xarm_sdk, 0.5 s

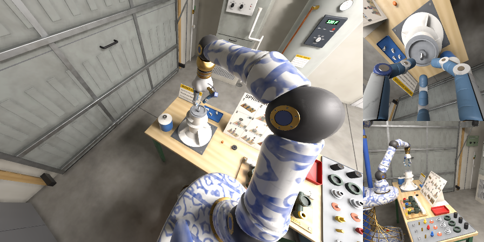R 413 350 1038, 0 1 -100, -48 88 1, 34, tips 0 -25 147, 22 12 147, -21 12 147. Base. Camera 0 190 1484, 48 31 -82, 54 -84 0
arm.set_servo_cartesian([413.4, 349.7, 1037.8, 179.5, 0.2, -151.4])
arm.set_gripper_position(202)
arm.move_thumb(0.0, -25.1, 146.6)
arm.move_index(21.9, 12.3, 146.8)
arm.move_middle(-21.3, 12.1, 146.7)
base.move(0.0, 0.0, 0.0)

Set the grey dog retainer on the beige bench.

arm.set_servo_cartesian([414.7, 344.3, 1031.7, 179.9, 0.2, -151.4])
arm.set_gripper_position(201)
arm.move_thumb(0.0, -24.9, 147.1)
arm.move_index(21.4, 12.2, 147.3)
arm.move_middle(-22.3, 12.3, 146.3)
